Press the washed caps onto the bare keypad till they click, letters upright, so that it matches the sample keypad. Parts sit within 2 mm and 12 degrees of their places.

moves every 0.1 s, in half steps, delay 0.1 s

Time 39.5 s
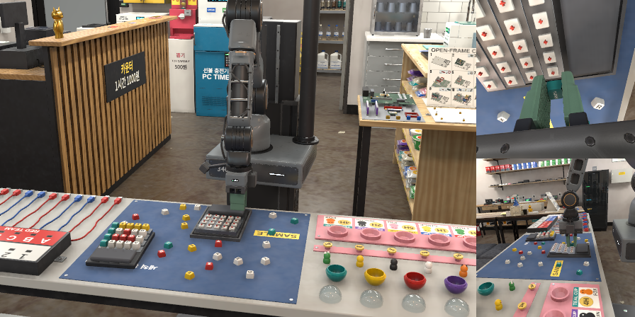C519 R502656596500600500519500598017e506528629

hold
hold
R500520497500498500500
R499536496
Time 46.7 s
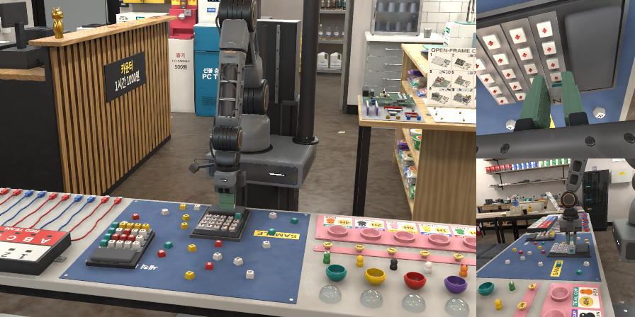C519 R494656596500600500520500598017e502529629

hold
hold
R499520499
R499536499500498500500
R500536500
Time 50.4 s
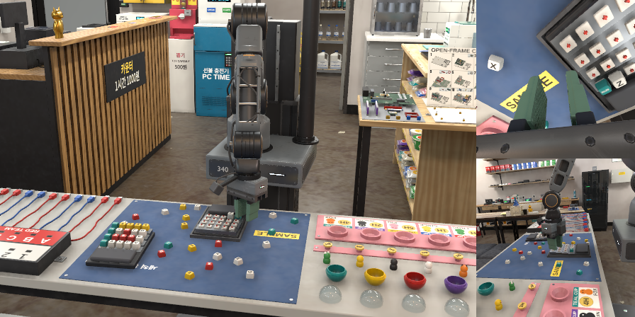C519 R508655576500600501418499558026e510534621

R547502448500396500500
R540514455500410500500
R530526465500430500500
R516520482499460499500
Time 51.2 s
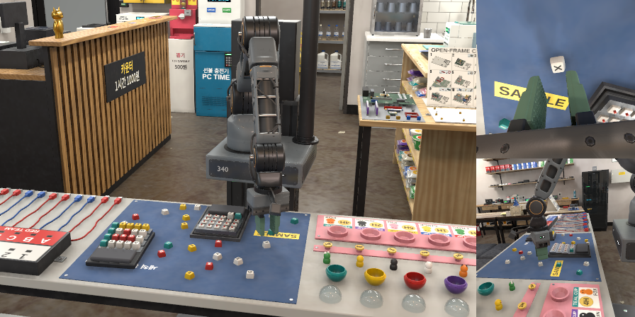C519 R519659563500600500404500471026e516541614

R493546499500498500500
R493548499
R497530500
R499516501500500500500
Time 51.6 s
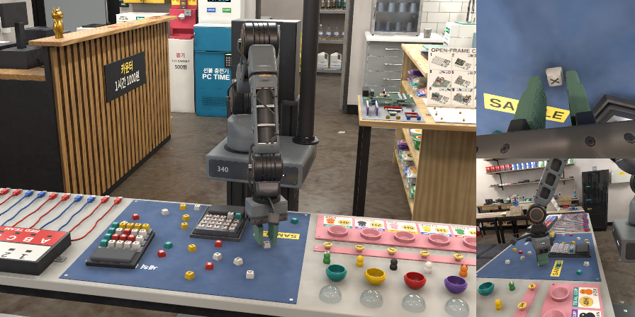C519 R518666563500600500405500470026e516546610

R500512500500500500488
hold
hold
hold
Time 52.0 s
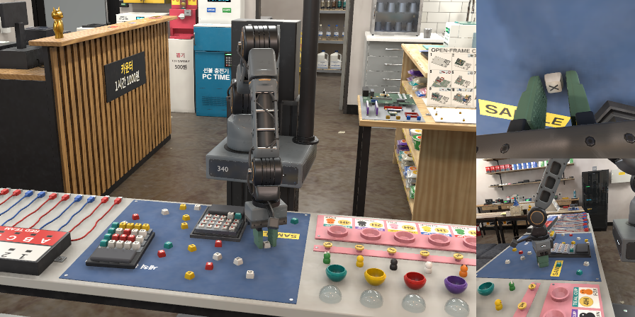C519 R518668563500600500405500470022e516547609

hold
hold
R500500500500500500496
R500472500
R496438504500496500500
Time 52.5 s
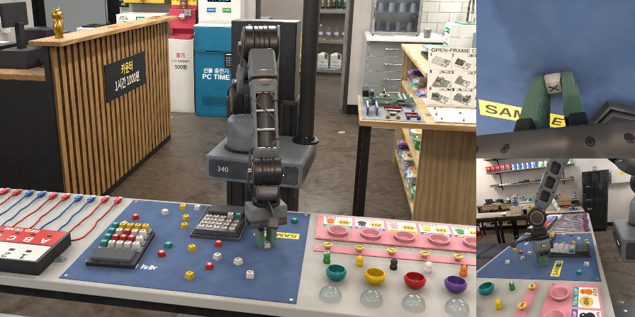C519 R518668563500600500405500470017e516547609

R476430530500476500500
R452450556500450500500
R429476579500428500500
R418492593501416501500
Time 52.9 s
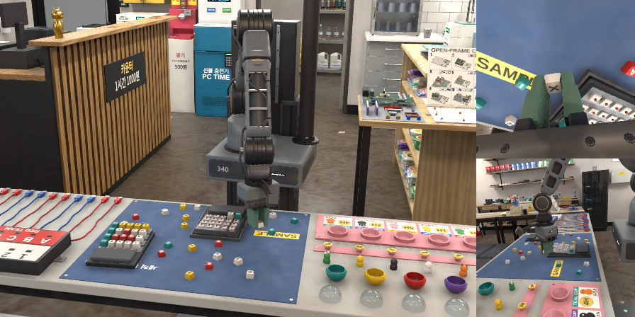C519 R512656571500600500415500448017e513537617

R413500600501410501500
R416500597501412501500
R429504585501424501500
R445508566501440501500
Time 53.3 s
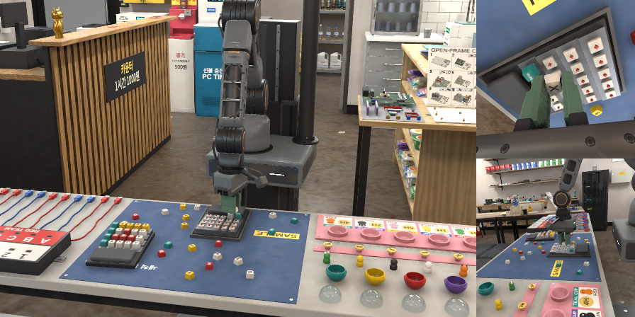C519 R495655591501600500461500408017e503530627

R467508538501466501500
R487504513499486501500
hold
R500500497500500500500
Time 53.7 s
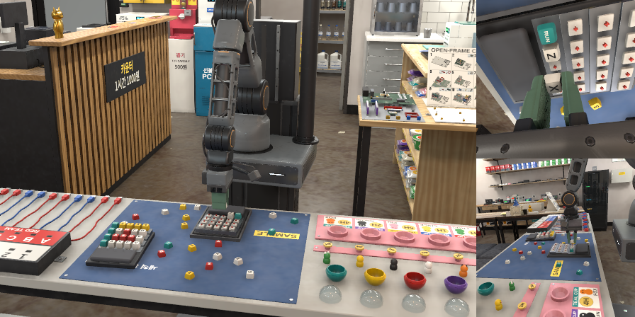C519 R489657598500600500481500402017e499529630

hold
R500500500
R500504500
R500518500
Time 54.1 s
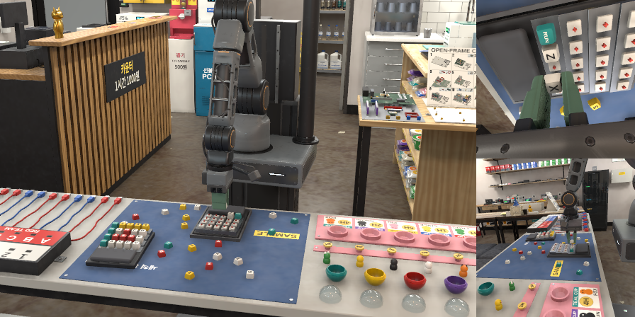C519 R489657597500600500481500402017e499529629

R499534499500502500500
R500534500
R500520500
R500508500
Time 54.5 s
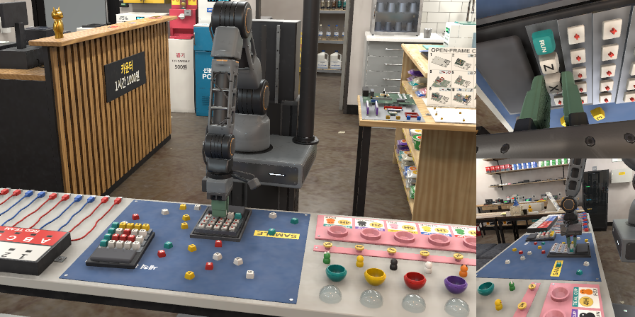C519 R489662597500600500480500402017e498532625

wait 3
R500500500500500500510
R500500500500500500503
hold
hold
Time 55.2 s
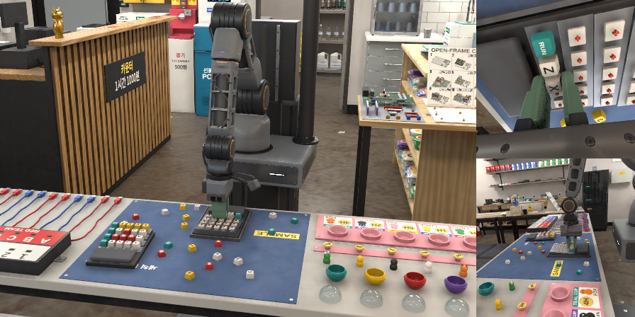C519 R489663597500600500480500402017e497533624

hold
hold
R500484500
R499470499
R497478489
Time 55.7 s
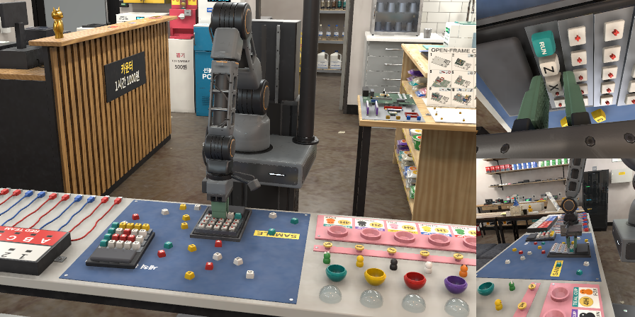C519 R489662597500600500480500402020e498532625

R496498479
R497522480
R499534493
R500530500
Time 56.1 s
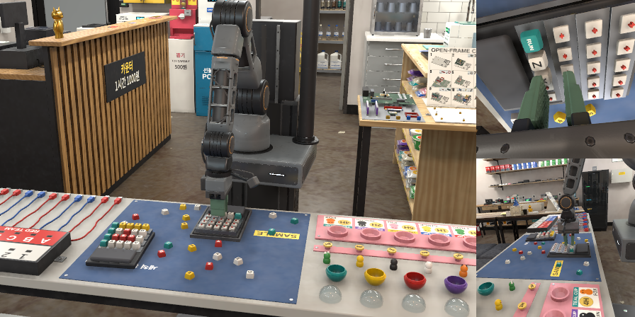C519 R488660594500600500480500402020e498532625

hold
hold
R500496500
R494468500497502503505
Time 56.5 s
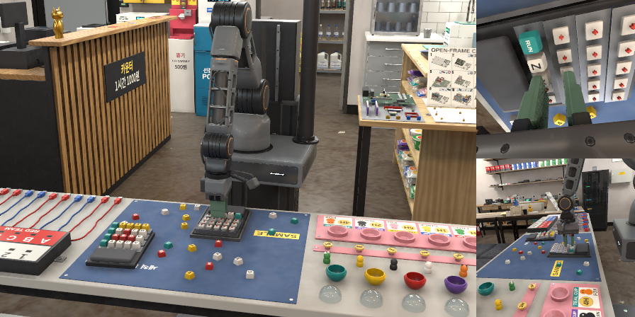C519 R488661594501600501480501402021e497533624

R467462499497508503500
R432476500499516501500
R404496497500522500500
R388500498500526500500
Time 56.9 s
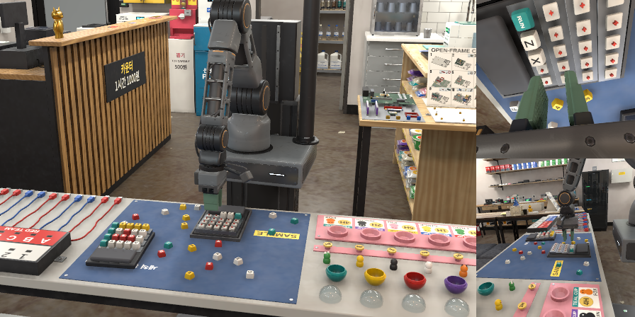C519 R482655594500600500475500403026e495530629

R381498500500528500500
R380500498500528500500
R380500498500528503500
R380500498500528503500
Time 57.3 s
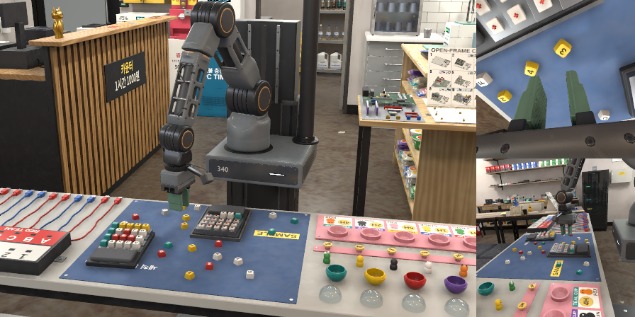C519 R458655594501600500457500410026e483533630

R381498500500528500500
R385502498500528500500
R400514498501524501500
R422524498500520503500
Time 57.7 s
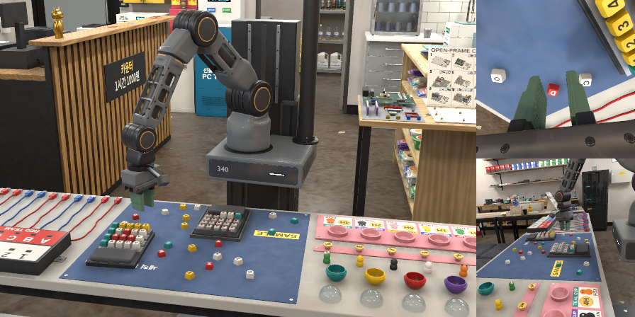C519 R434655594501600500439500420026e471539631

R456520498
hold
R500500500500500500500
hold
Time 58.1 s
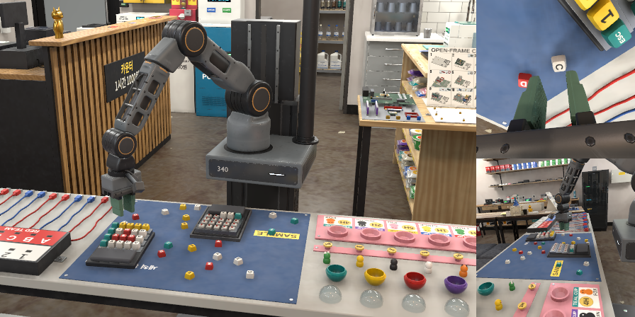C519 R423659594500600500433500426026e465545630

hold
R497526494500502500500
R494548492500506500500
R493548493
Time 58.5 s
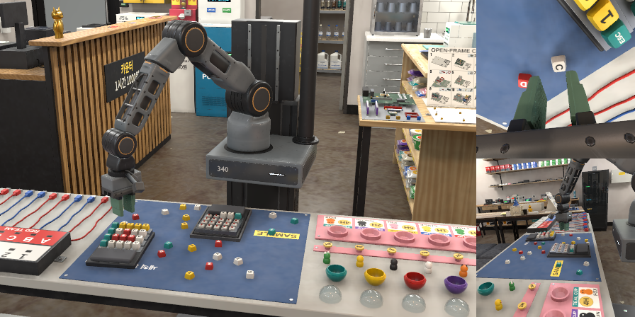C519 R423660593500600500432500427026e464546629

R497528497
R500516500
R501512501500500500488
R500506500
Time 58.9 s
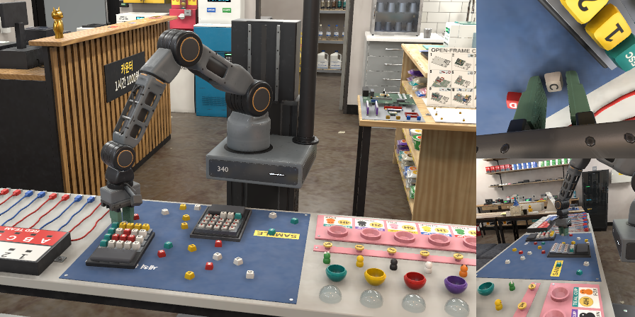C519 R422668593500600500431500428026e462551627

hold
hold
hold
hold
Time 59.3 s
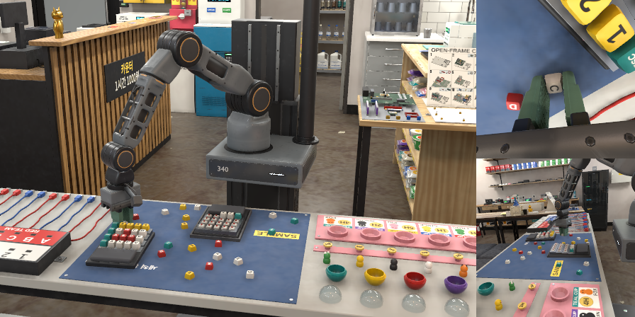C519 R422668593500600500431500428017e462552627

R500500500
R500470500
R506438500500498500496
R531430503499492501500
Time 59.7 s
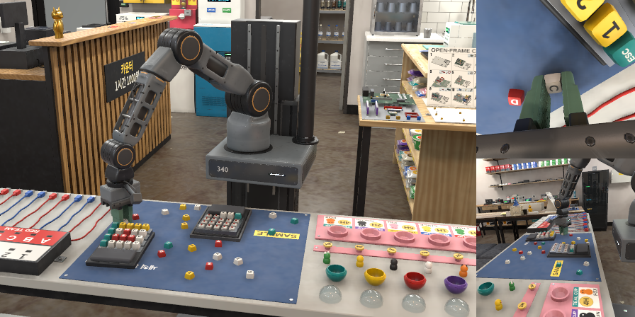C519 R422664593500600500431500428017e462550627

R564450507500484500500
R590476509500476500500
R606492510501472499500
R612500510501470499500
